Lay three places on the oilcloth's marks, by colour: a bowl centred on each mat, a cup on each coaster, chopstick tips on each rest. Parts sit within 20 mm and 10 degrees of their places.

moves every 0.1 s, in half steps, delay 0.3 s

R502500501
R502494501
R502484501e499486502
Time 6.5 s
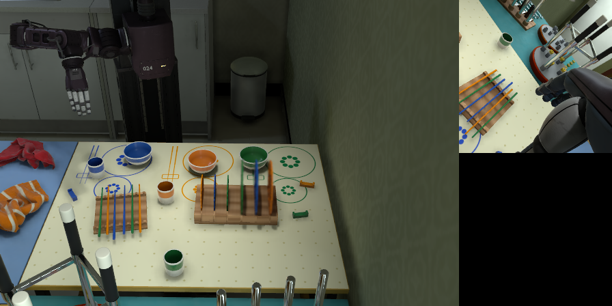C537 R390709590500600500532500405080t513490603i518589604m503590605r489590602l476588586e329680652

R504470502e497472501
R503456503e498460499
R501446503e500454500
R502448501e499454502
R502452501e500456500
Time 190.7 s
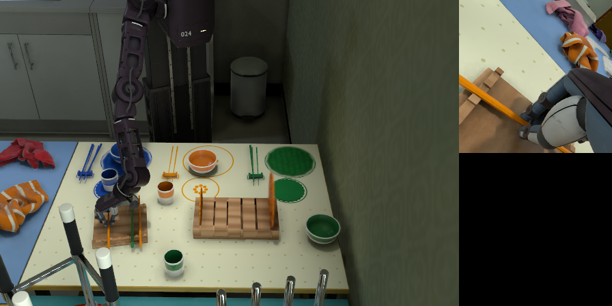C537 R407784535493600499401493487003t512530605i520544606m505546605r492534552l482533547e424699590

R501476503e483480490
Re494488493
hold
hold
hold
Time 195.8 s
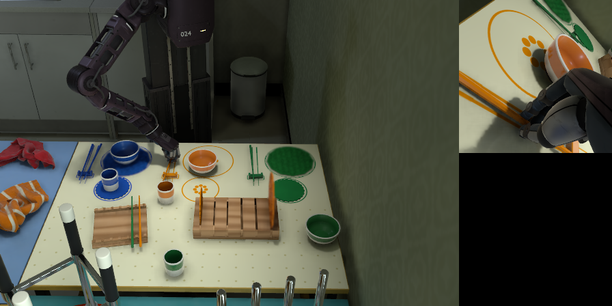C537 R449789622499600494598500482003t513530605i521546607m506547605r492535551l482534546e389696603

R500470496501506503500t500499499i500508499m500502500l500499502
R498456484501516507500i500503498r500500503l500499502
R496450470503528512500i500500499l500499502
R492452453507544518500t500501500e495462476
R489458441510558522500i500499500r500500501l500500502e503464473
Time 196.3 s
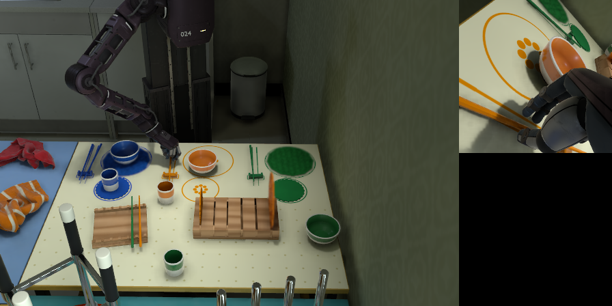C537 R449785621498600494598501480015t513525605i520552607m506552605r492535552l482534547e387693602

R487466431514566522500e504466476
R486472424517570521500r500499501e503466477
R483480420519572517500e504470482
R480488417517572512500e505474485
R478492416516574509500
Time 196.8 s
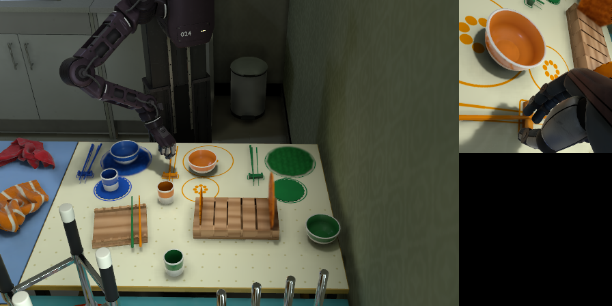C537 R446774609482598507580518442013t513526604i520552606m506552605r492535554l482533550e387684597

R477496413516574507500
R477496413514574504500
R477496418509574500500
R475496417503574499500e505492493
R475498419496574500500e510496491
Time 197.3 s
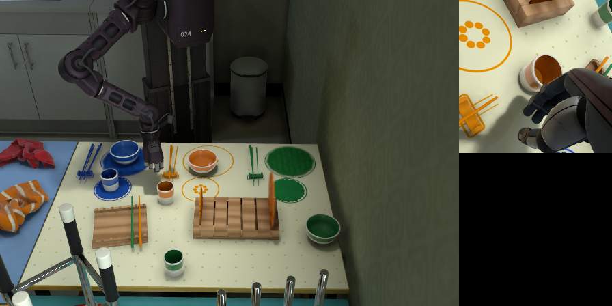C537 R440771587486593534525537410013t513527604i520552606m506552605r492534555l482533550e388678593

R475496417490576502500
R476498420489574504500
R477502422489574506500
R478506425485574509500
R479514428485572515500e555524480
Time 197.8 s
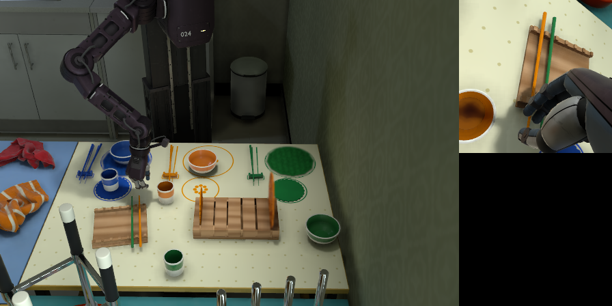C537 R434770565513592536463538415013t513527604i520552606m506552605r492534555l482533550e390676591

R483522429486570518500e574532476
R485526434487564519500
R487526444489558519500
R491518461493542516500
R495512476495528511500
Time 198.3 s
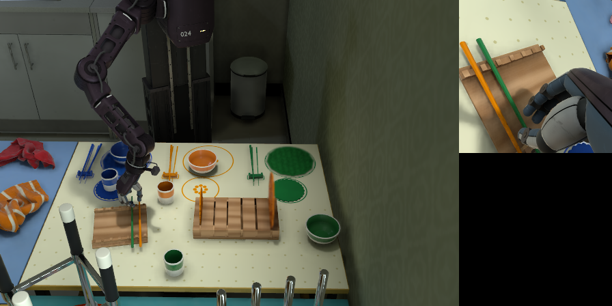C537 R428773544521597513415524454013t513527604i520552606m506552605r492534555l482533550e402682587

R499504488498512505500
R499502497499504502500
hold
hold
hold
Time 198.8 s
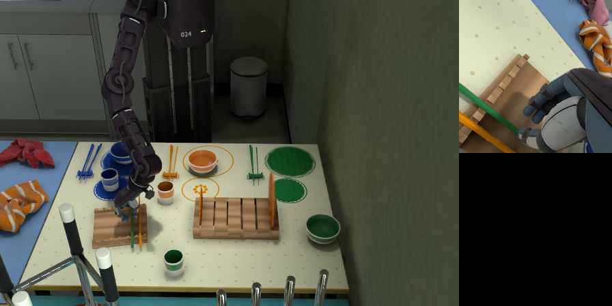C537 R426778534512599502402512485013t513527604i520552606m506552605r492534555l482533550e419690585

hold
R500496504
hold
hold
hold
R500514509
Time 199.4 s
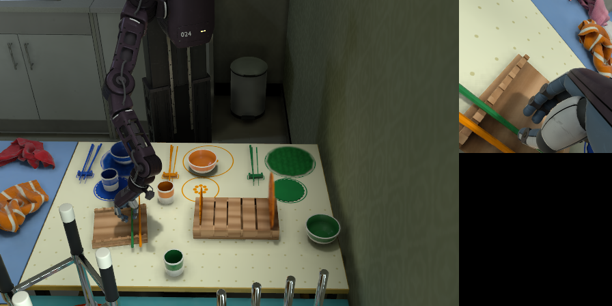C537 R426778534512599502402512485013t513527604i520552606m506552605r492534555l482533550e419690585

R502528514500502500500
R503534512
R502532510500502500500
R501524507
R500516504
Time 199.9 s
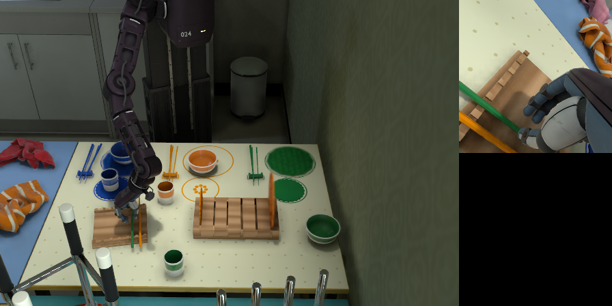C537 R426781535512599502402512486013t513527604i520552606m506552605r492534555l482533550e420692586

hold
hold
R502498501
hold
hold
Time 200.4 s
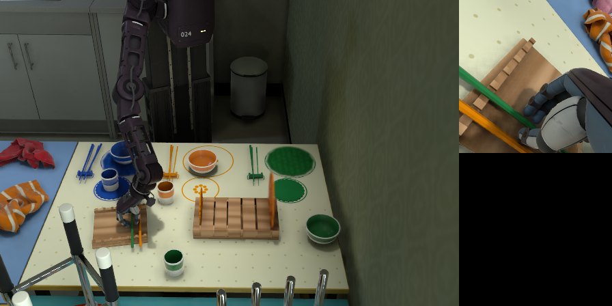C537 R426786536512599502402512487013t513527604i520552606m506552605r492534555l482533550e426697588

R501500503t500505500i500494500m500495500
R501500503499498502500
Rt500505500i500493500m500494500
R501498503500498500500t500505500i500494500m500494500
Rt500502499i499497499m500499499
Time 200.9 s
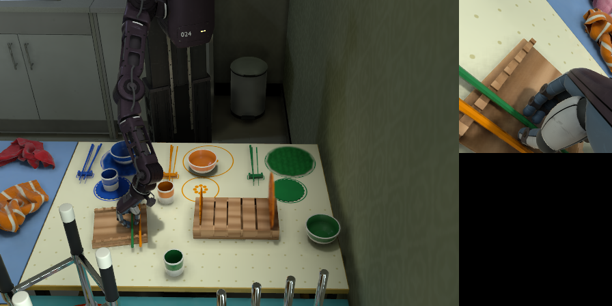C537 R426787536512599502402512486010t513528604i520551606m506551606r492534555l482533550e426697588

Rt500506498i499497498m499498498r500500499l500500499
Rr500500498l501500498
Rt501506498r500500498
Rt501505498r500500498l501500498
R501496503
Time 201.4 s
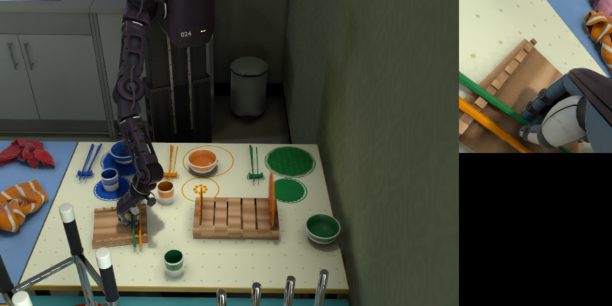C537 R426787536512599502402512485003t512530605i520545606m506547605r492534555l482533550e426697588

R502482501
R499466502r499501499l500501499
R499458502
R499460502
R502468501
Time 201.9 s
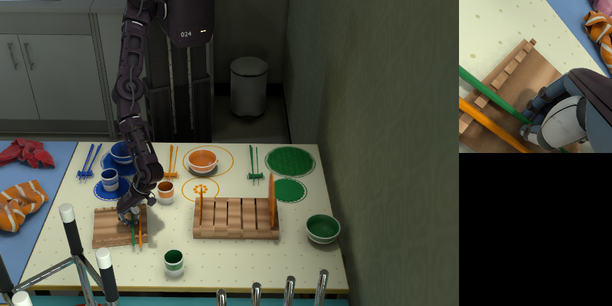C537 R426785536512599502402512485003t513530604i520546605m505547605r492534552l483533547e425696588

R501478503e486480492
hold
R501496503
R501498503
hold
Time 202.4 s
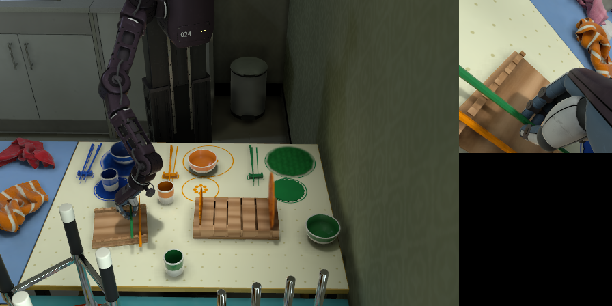C537 R426777536512599502402512485003t513530604i520546605m505546605r491534552l482534547e416689585

R504492502500496500500
R522470505501482494500
R542442510502466490500
R558416512506452487500
R571404514509444484500e463432486
R579404515512440483500e476430485
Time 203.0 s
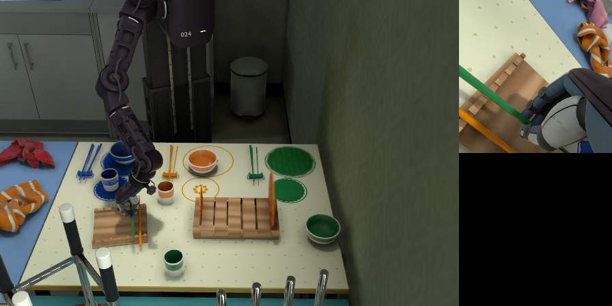C537 R428774536513599503403514480003t513530604i520546605m505546605r491534552l482534547e414687584

R585414520513438486500e490442487
R595434527512438488500e507464488
R605456535510438491500e528480486
R617476543511438494500
R623490548511438496500
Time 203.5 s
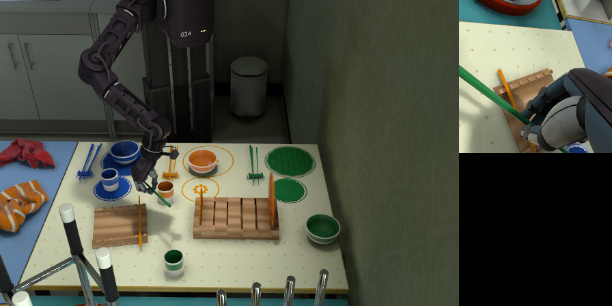C537 R446751540520596519427528438003t513530604i520546605m505546605r491534552l482534547e405671581

R624500550510438498500
R623502554508438497500e581506490
R616500564505438498500e579502493
R607498574500440500500e580504498
R597498588496440500500e569506502
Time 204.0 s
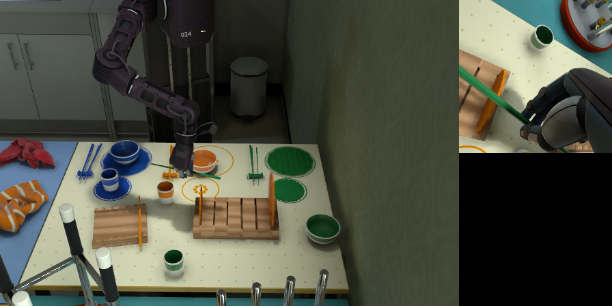C537 R476745551508592537473538412003t513530604i520546605m505546605r491534552l482534547e419669577

R589498600492438499500e566502505
R581498608488438497500
R578498611486438496500
R573506611485440494500
R570516609487438490500
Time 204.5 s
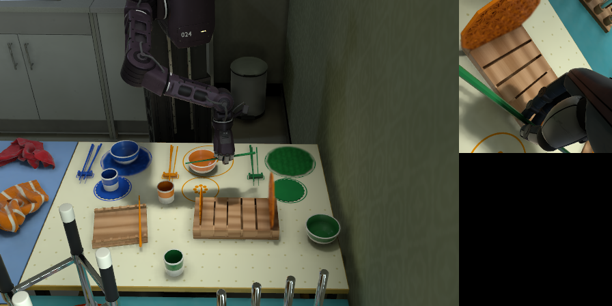C537 R503745572487593535524538411003t513530604i520546605m505546605r491534552l482534547e439670577

R559536600488438488500
R548558593487438485500
R537582584488438484500
R528598576489440480500
R523604567492444479500e490596548
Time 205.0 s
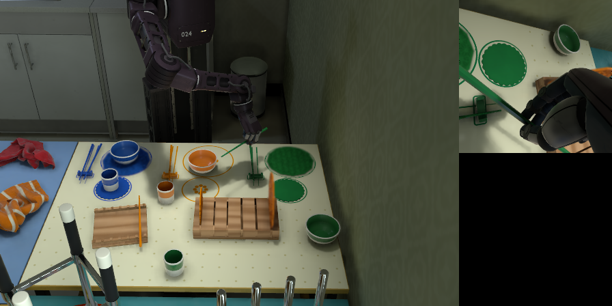C537 R521749599479597512572524435003t513530604i520546605m505546605r491534552l482534547e456675582

R518602558494448480500e484594552
R513594545496460485500e492574549
R509584530499474488500e499554543
R504564515499488493500
R500544504499496497500
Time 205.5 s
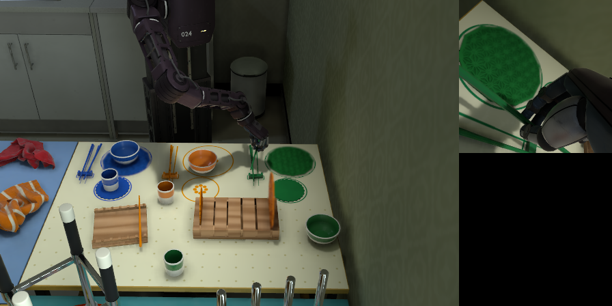C537 R530774617494600495598505480003t513530604i520546605m505546605r491534552l482534547e459696593

R500526500
R499514497
R500506500
hold
hold
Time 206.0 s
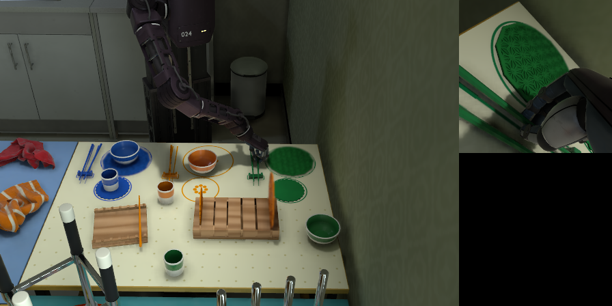C537 R531789622500600494600500492003t513530604i520546605m505546605r491534552l482534547e459705602

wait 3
R498500499
hold
R500500500
hold
hold
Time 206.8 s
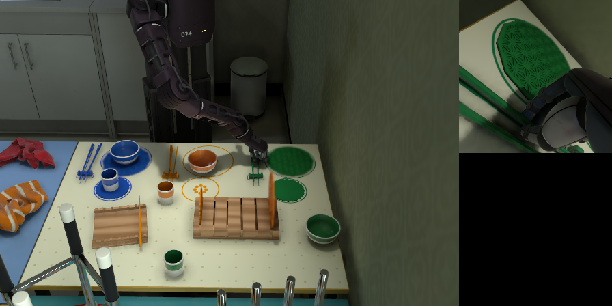C537 R531790621500600494600500492003t513530604i520546605m505546605r491534552l482534547e459706602

Rt501504499m500499499
R502498501t500501500i500499500m500499500
R502496501t500499500i500501500m500501500
R500494500t500497500i500503500m500503500
R498482499t500497500i500504500m500504500
R493468495500506500500
R480454480501518503500i500504500m500502500r500500502l500500501
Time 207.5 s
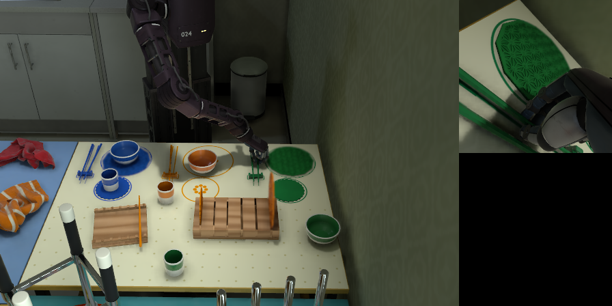C537 R531789621500600494600500492004t512529604i521546606m505547605r491534552l482534547e459705602

R465444461500532504500l500499502e463474460
R445442441501548507500m500501500l500499502e449472458
R429446423503562508500r500500502l500499502e434476462
R419452412503572508500e427480468
R415458410503574508500e428484475
